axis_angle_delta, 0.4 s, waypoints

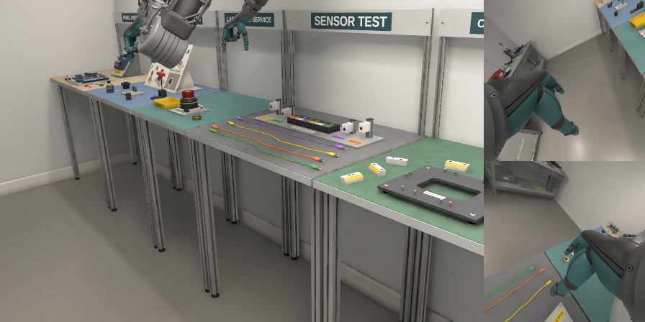R 420 -325 337, 1 3 -100, 99 11 2, 55, tips 15 -2 124, 15 92 127, 6 43 75, -10 40 66. L 516 100 352, 0 0 -100, -100 0 0, 55, tips 15 2 124, 15 -92 127, 6 -44 74, -10 -40 66. Base. Camera -573 1276 539, 50 -80 -34, -86 -51 -6

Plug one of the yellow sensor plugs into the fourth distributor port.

right position: -0.9 2.4 2.6; rotation: 0.39 -0.33 0.86 24.3; gripper: 2.9; thumb: 0.0 1.9 0.0; index: 0.0 -1.7 -0.1; middle: 0.0 0.0 0.0; ring: 0.0 0.0 0.0
left position: 0.0 0.0 0.0; gripper: 2.9; thumb: 0.0 -2.0 0.0; index: 0.0 1.6 -0.1; middle: 0.0 0.0 0.0; ring: 0.0 0.0 0.0
base: 0.0 0.0 0.0
